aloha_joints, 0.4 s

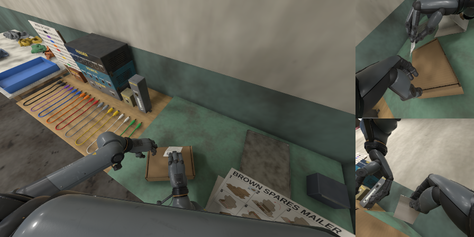R joints -16 22 -61 95 -123 -55 127, 340 62 972, 85 23 -47, 46 8 88, 0, tips 17 38 123, 24 50 125, 6 51 123, -13 47 120. L joints -19 60 -25 133 54 -44 -25, 355 190 915, 3 -4 -100, -49 87 -5, 32, tips 17 -23 123, 26 -71 125, 6 -71 124, -15 -72 121. Torso joints 804. Base. Camera 124 9 1550, 60 7 -80, 12 -99 0
[-0.330, 1.043, -0.438, 2.317, 0.945, -0.769, -0.438, 0.33, 0.017, -0.023, 0.123, 0.026, -0.071, 0.125, 0.006, -0.071, 0.124, -0.015, -0.072, 0.121, -0.280, 0.390, -1.072, 1.660, -2.143, -0.961, 2.223, 0.00, 0.017, 0.038, 0.123, 0.024, 0.050, 0.125, 0.006, 0.051, 0.123, -0.013, 0.047, 0.120, 0.804, 0.000, 0.000, 0.000]

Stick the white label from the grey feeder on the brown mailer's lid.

[-0.329, 1.042, -0.439, 2.316, 0.946, -0.769, -0.438, 0.34, 0.017, -0.022, 0.124, 0.025, -0.071, 0.125, 0.006, -0.071, 0.124, -0.015, -0.072, 0.121, -0.187, 0.475, -1.111, 1.620, -2.145, -0.969, 2.468, 0.00, 0.018, 0.049, 0.119, 0.024, 0.044, 0.123, 0.006, 0.047, 0.120, -0.013, 0.047, 0.120, 0.803, 0.000, 0.000, 0.000]
